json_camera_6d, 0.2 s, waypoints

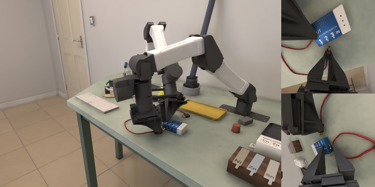R 97 99 705, 9 94 -32, -45 32 83, 27. L 66 131 654, 9 93 37, 20 35 -92, 12. Camera 367, -1 -94 -35
{"right": {"position": [0.097, 0.099, 0.705], "rotation": [-0.888, -0.072, -0.454, -0.451, 0.321, 0.833], "gripper": 0.027}, "left": {"position": [0.066, 0.131, 0.654], "rotation": [0.976, -0.156, 0.150, 0.196, 0.346, -0.918], "gripper": 0.012}}

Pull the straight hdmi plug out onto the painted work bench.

{"right": {"position": [0.100, 0.098, 0.708], "rotation": [-0.886, -0.074, -0.457, -0.455, 0.325, 0.829], "gripper": 0.027}, "left": {"position": [0.066, 0.131, 0.654], "rotation": [0.977, -0.154, 0.150, 0.196, 0.346, -0.918], "gripper": 0.028}}
